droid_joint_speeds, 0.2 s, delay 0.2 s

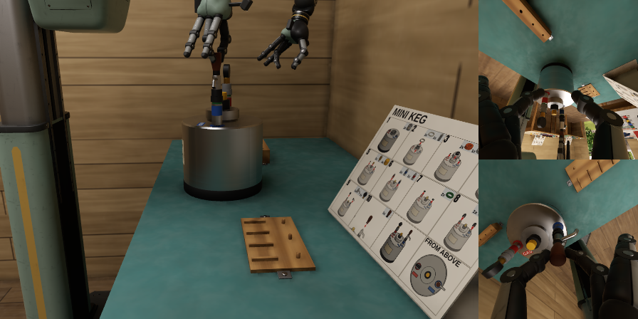R joints 126 18 -114 130 -59 19 -40, 369 -54 377, -1 0 -100, -50 -86 0, 19, tips 0 -20 144, 23 94 136, 0 17 146, -23 96 135. L joints 110 22 -142 58 -65 65 -101, 605 254 346, -31 -32 -89, 71 -70 0, 42, tips 0 31 145, 23 -102 129, 0 -29 147, -23 -101 131. Torso joints 826. Base. Camera 355 -1030 388, 7 96 -28, 100 -7 0

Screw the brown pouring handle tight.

[-0.12, 0.01, 0.12, -0.04, -0.17, 0.00, 1.88, 0.96, 0.000, 0.000, 0.000, 0.000, 0.000, 0.000, 0.000, 0.000, 0.000, 0.000, -0.011, 0.007, 0.00, 0.00, -0.01, -0.01, 0.00, 0.01, 0.00, 0.66, 0.000, 0.000, 0.000, 0.000, 0.000, 0.000, 0.000, 0.000, 0.000, 0.000, 0.000, 0.000, -0.001, 0.000, 0.000, 0.00]
